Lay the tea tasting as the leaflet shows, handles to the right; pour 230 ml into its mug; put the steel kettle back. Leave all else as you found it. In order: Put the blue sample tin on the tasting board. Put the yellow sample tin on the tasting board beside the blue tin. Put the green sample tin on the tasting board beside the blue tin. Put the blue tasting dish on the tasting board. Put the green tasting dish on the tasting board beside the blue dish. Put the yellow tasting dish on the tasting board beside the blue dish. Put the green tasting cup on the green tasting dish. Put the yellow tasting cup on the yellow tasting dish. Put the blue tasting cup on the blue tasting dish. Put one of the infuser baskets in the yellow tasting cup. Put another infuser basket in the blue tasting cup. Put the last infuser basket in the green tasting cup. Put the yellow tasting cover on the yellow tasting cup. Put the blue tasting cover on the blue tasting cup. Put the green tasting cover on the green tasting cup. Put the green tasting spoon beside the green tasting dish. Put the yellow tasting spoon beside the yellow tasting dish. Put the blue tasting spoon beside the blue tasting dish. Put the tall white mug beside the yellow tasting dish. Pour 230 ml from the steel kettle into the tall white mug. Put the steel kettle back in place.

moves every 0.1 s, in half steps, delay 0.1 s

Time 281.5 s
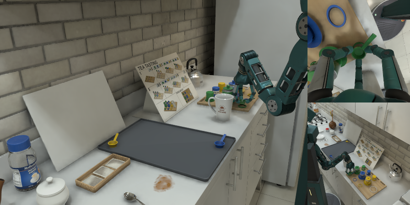C519 R605618588501600501492501400033t500475652i522513652m478512652e624600521

R500506500
R500508500
R500510500502500499500
R500510500
R500510500
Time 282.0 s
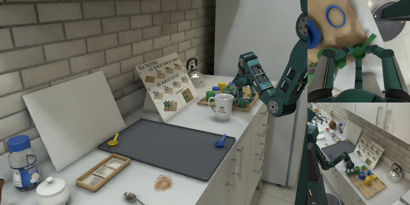C519 R606620588503600502492502400033t500475652i522513652m478512652e624601520

R500510500
R500508500
hold
hold
hold
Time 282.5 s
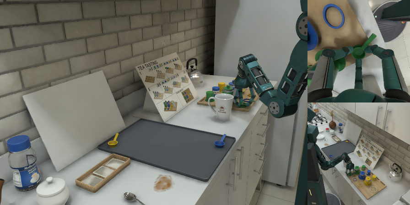C519 R606622588503600502492503400033t500475652i522513652m478512652e624601519

R502500499t500504498i495497498m505497498
Rt500501500i499500500m501500500
Rt500499500i501500500m499500500
Rt500498500i501501500m499501500
Rt500498500i502501500m498501500
Rt500497500i502501500m498501500
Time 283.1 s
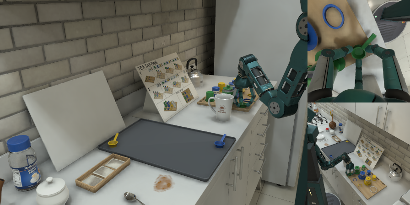C519 R606622588503600503492503400038t500473652i524514653m476514653e624601518

Rt500497500i503502500m497502500
hold
hold
Rt500499500
R500488500
R500468500
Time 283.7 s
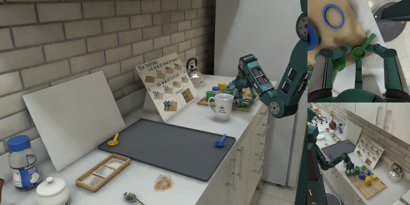C519 R606622588503600503492503400045t500470652i527516653m473515653e624601518

R509456499503508508500
R527462497510522519500
R537476497512528526500
R534490497510526522500
R521504498506516513500
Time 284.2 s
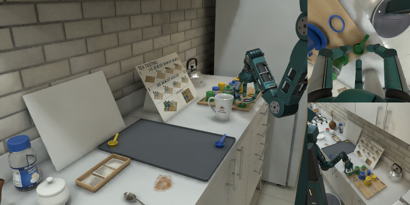C519 R610614588493599509480507402045t500469652i527516653m473515653e626602519

R508522497503508505500
R502528503501500502500
R503526508500496500500
R503518515500492500500
R504508521500490500500
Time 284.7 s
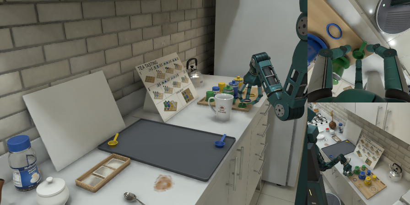C519 R612618588487598512473508404045t500469652i527516653m473515653e629603514

R502502525500488500500
R500498526502486499500
R498500526502486499500
R495500525500488500500
R489500524500488500500
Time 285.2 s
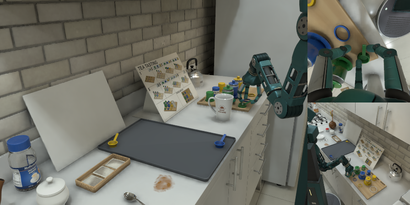C519 R613619594486598511484509402045t500469652i527516653m473515653e629602518

R487500523500488500500
R484498523501488502500
R484498520501488502500
R487500513500490500500
hold
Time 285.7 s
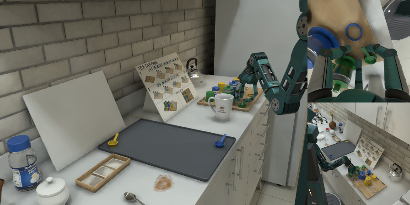C519 R610619600485598509493508401045t500469652i527516653m473515653e628600523

R499490498500500500500
R504474495500504500500
R506470494
R503482498
hold
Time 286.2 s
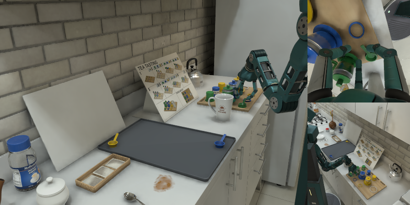C519 R609616600485598509495508400045t500469652i527516653m473515653e628599526

R500500500500500500500
hold
R500490500
R500472500
R493450493
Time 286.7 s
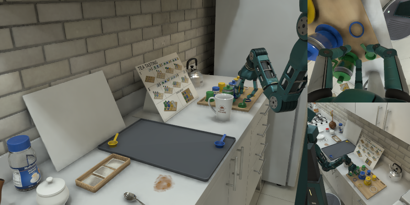C519 R609614600485598509495508400045t500469652i527516653m473515653e628599526

R478432481503498501500
R460428464504496499500
R441434448506494501500
R429446436506492501500
R424454433507490503500
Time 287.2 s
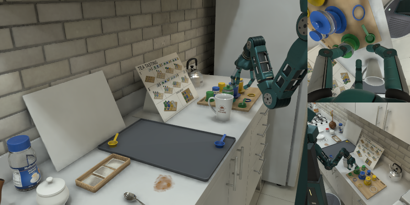C519 R600597592484598512498512401045t500469652i527516653m473515653e623596531

R424460433507488503500
R423466431505486504500
R420476430505486504500
R418484427506486506500
R418494427506486506500
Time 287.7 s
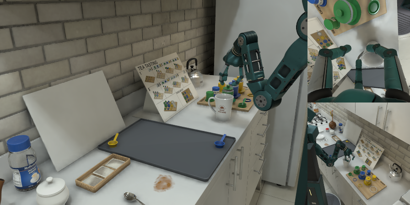C519 R580589575480597517508519402045t500469652i527516653m473515653e611596527

R418502427504486507500
R421512428504484507500
R422520429504484509500
R423530431504486509500
R424538433504488509500
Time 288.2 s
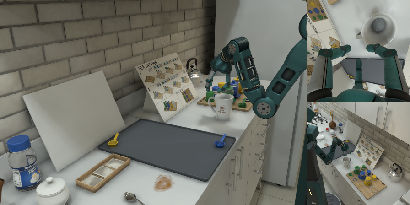C519 R558591557472594519520525405045t500469652i527516653m473515653e605598514

R431550440503488508500
R446566452500490507500
R466570470499494506500
R484560487501498504500
R495540496
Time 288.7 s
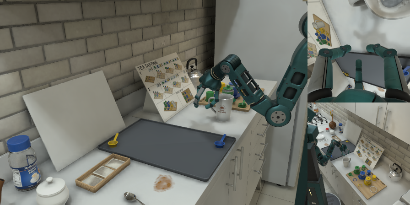C519 R545604545466592518526527407045t500469652i527516653m473515653e613602503

R500520500
hold
R500500500
hold
B500500503
B500500511
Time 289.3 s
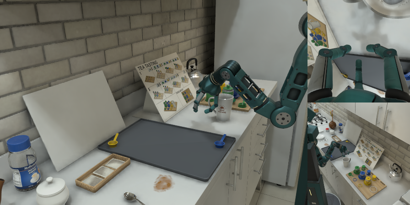C519 R544609544465592518525528407045t500469652i527516653m473515653e616603501

B500500524
B500500537
R501500497 B500500549
B500500559
R501500497 B500500569
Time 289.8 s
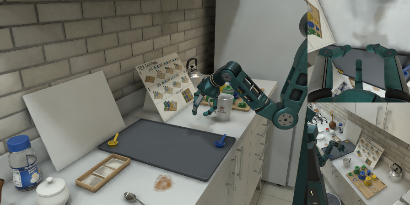C519 R540609534464592515534528410045t500469652i527516653m473515653e617603497

R499500498500498500500 B500500575
B500500579
B500500581
B500500582
B500500580
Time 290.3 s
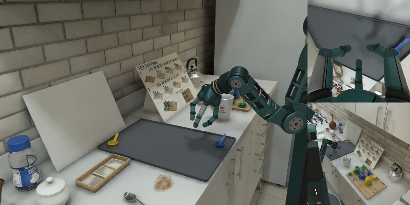C519 R535609503461592504557528423045t500469652i527516653m473515653e619603488

B500500576
B500500569
B500500561
B500500551
B500500540
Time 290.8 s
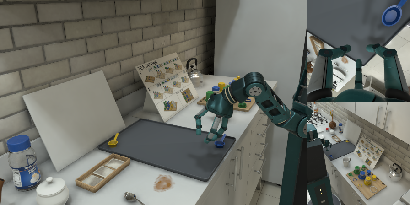C519 R539609472461592494575528440045t500469652i527516653m473515653e623603479

B500500528
R500500502 B500500514
R500500504500502500500 B502500504
B509500499
R498500500 B520500499
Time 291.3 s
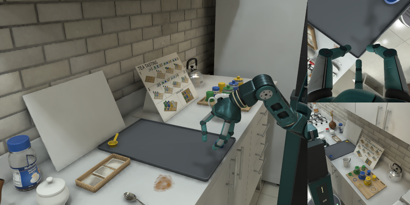C519 R542609462462592491580528447045t500469652i527516653m473515653e625603477

B530500499
B540500499
B548500499
B556500500
B562500500
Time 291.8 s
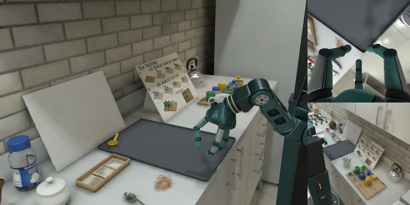C519 R533609448462592491580528446045t500469652i527516653m473515653e617603463

B567500500
B570500500
B572500500
B573500500
B573500500
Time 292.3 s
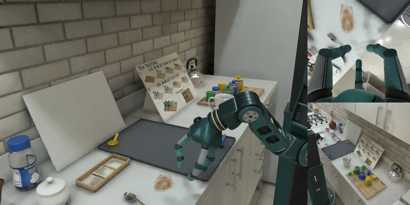C519 R515609419462592491580528446045t500469652i527516653m473515653e599603433

B570500500
B566500500
B559500500
B553500500
B545500500
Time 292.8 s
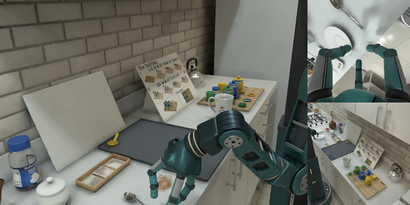C519 R497610389462592491580528446045t500469652i527516653m473515653e580603404

B536500500
B527500500
B517500500
hold
B501500496
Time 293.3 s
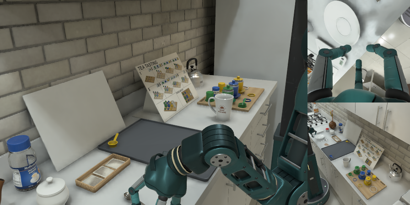C519 R488610374462592491580528446045t500469652i527516653m473515653e571603389

B499500489
B500500480
B500500471
B500500463
B500500455
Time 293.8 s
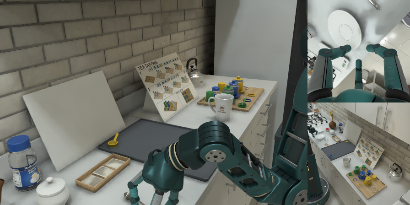C519 R486609380461592493577528442045t500469652i527516653m473515653e570603390

R500500504 B500500448
B500500442
B500500436
R500500500 B500500430
B500500425
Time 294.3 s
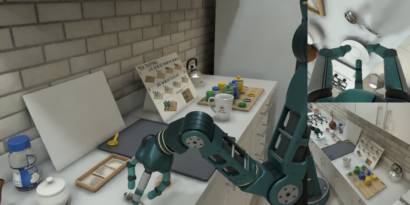C519 R482609402461592500565528429045t500469652i527516653m473515653e566603396

B500500421
B500500417
R501498502 B500500414
B500500412
B500500412
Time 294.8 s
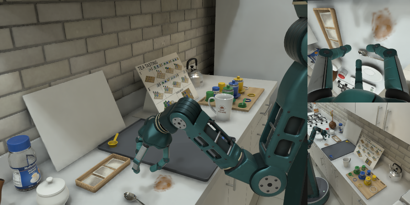C519 R484609436463592511542528414045t500469652i527516653m473515653e563603406

B500500412
B500500412
B500500413
B500500415
B500500419
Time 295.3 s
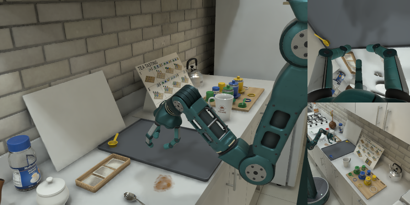C519 R497609471468592522513528405045t500469652i527516653m473515653e563603418

B500500422
B500500427
B500500431
B500500438
B500500444
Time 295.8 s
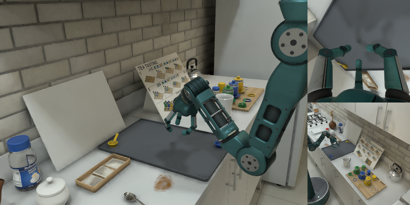C519 R516609497475592530487528405045t500469652i527516653m473515653e566603428

R499500497 B500500451
B500500458
B500500466
B500500474
B500500483
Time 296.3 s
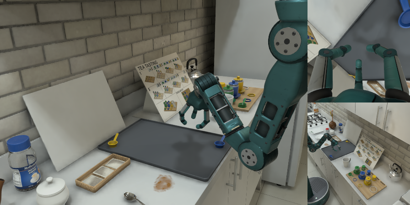C519 R531609509481592534471528408045t500469652i527516653m473515653e569603433

R498500499 B500500491
hold
hold
R496500499
R482502497498494499500
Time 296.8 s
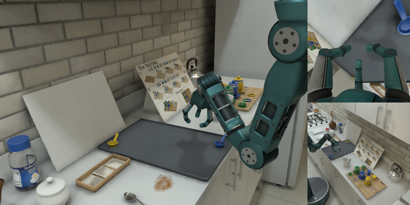C519 R534609511482592535468528409045t500469652i527516653m473515653e569603434

R461504495494488498500
R434506493493482495500
R410508492492476493500
R397508489490472492500
R393508487488472491500
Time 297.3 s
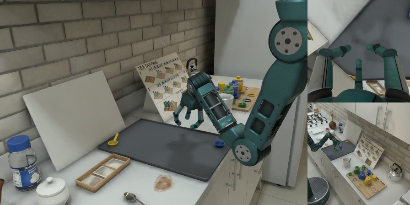C519 R522611510481594529480525405045t500469652i527516653m473515653e564601438

R391508487488474491500
R390510488490474492500
R390510488490474492500
R390510488490476492500
R390508488491478490500
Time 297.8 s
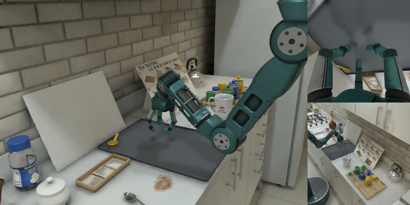C519 R494613507484598515505516401045t500469652i527516653m473515653e548594445

R391508487491478490500
R391508487493480491500
R391508487493482491500
R393508487493482491500
R399508490492484493500
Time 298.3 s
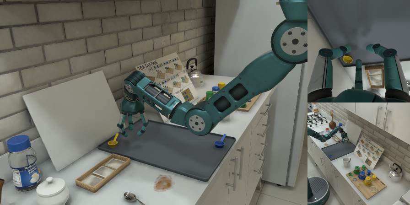C519 R469616504491599506523507403045t500469652i527516653m473515653e528580451

R423510493495488496500
R448510494497492497500
R477508499
R491502501
R500502500
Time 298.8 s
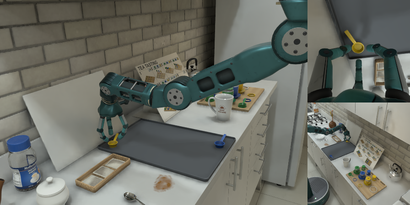C519 R449618502498600499534500406045t500469652i527516653m473515653e514561454

hold
R500502500
R499508502500496500500
R499516502499492502500
R501524503499492502500
